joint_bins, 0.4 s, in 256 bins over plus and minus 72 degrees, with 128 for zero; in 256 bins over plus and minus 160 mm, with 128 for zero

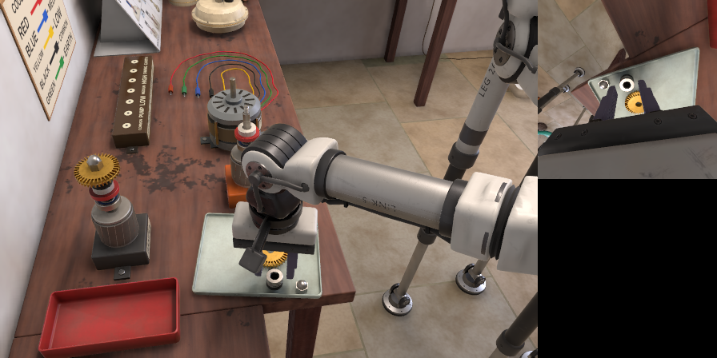R joints -67 95 101 121 91 78 -119, 648 52 44, -1 0 -100, 91 -42 -1, 38. Torso joints 550. Camera 785 413 609, -24 -68 -70, -95 32 1

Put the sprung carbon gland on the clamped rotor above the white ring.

128 127 130 127 130 127 128 75 128
